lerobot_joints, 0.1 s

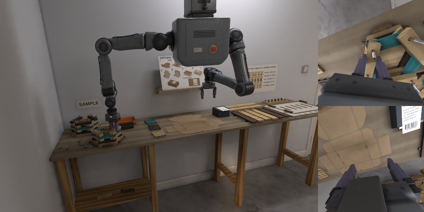R joints -25 8 -15 134 2 -108 15, 263 -184 230, 0 0 -100, 0 -100 0, 94. L joints 8 93 -91 97 -5 -3 67, 91 588 93, 5 -2 -100, 40 92 0, 29. Torso joints 772. Base. Camera -1219 447 620, 95 -14 -28, -15 -99 -5
{"right_j1.pos": -25.1, "right_j2.pos": 8.2, "right_j3.pos": -15.3, "right_j4.pos": 134.1, "right_j5.pos": 2.4, "right_j6.pos": -107.9, "right_j7.pos": 14.9, "right_grip.pos": 100, "left_j1.pos": 7.9, "left_j2.pos": 93.0, "left_j3.pos": -90.6, "left_j4.pos": 97.0, "left_j5.pos": -4.5, "left_j6.pos": -2.8, "left_j7.pos": 66.8, "left_grip.pos": 31, "t1.pos": 772.2, "forward.pos": 0.0, "left.pos": 0.0, "turn_left.pos": 0.0}

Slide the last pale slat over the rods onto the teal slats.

{"right_j1.pos": -25.1, "right_j2.pos": 8.2, "right_j3.pos": -15.3, "right_j4.pos": 134.1, "right_j5.pos": 2.4, "right_j6.pos": -107.8, "right_j7.pos": 14.9, "right_grip.pos": 100, "left_j1.pos": 7.9, "left_j2.pos": 92.8, "left_j3.pos": -90.6, "left_j4.pos": 96.7, "left_j5.pos": -4.5, "left_j6.pos": -2.7, "left_j7.pos": 66.8, "left_grip.pos": 45, "t1.pos": 772.3, "forward.pos": 0.0, "left.pos": -0.1, "turn_left.pos": 0.0}
